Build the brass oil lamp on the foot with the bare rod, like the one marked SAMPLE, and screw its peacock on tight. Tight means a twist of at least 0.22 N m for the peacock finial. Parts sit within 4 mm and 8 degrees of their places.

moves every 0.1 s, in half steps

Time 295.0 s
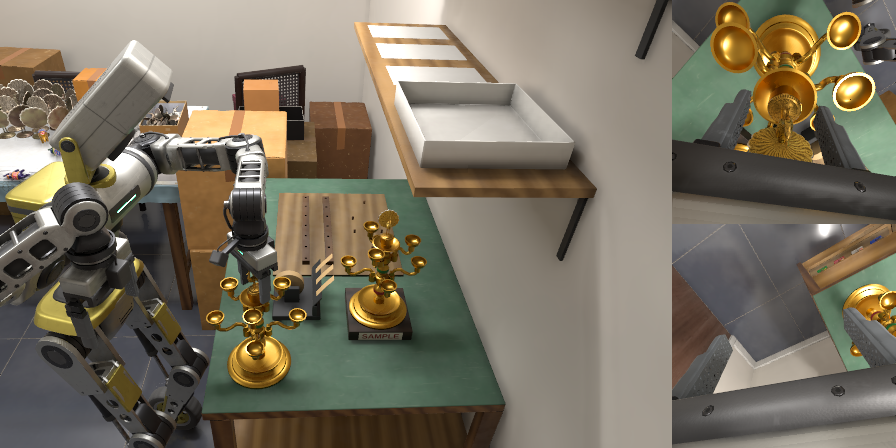C535 R417651401500600500521500598110e363630366 L469678448501600500435501576063e456635518

L500500500500386500500
L500500500500386500500
L500500500498384500500
L500500500498384500500e496482499
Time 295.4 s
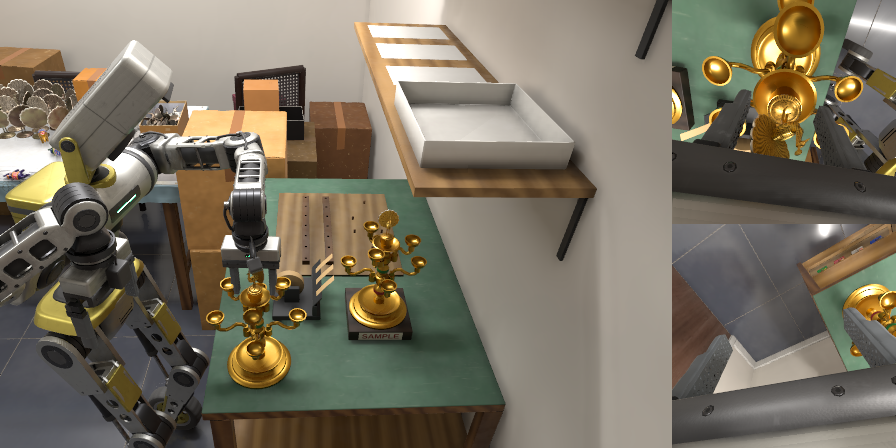C535 R417651401500600500521500598110e363630366 L468678448501600501400501501063e456634518

L500500500500384500500
L500500500500392500500
L500500500500432500500
L500500502500474500460
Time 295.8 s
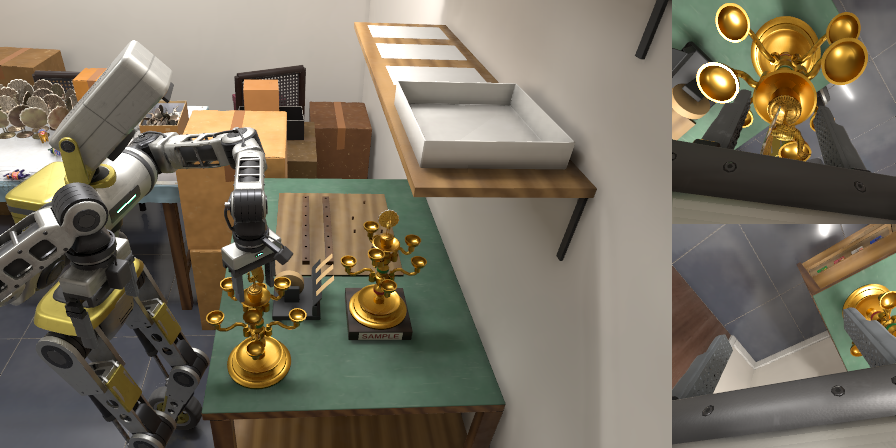C535 R417651401500600500521500598110e363630366 L469678448500600501425501434063e455631517

L500500500500496500460
L500500500500500500460
L502500502500500498467
hold
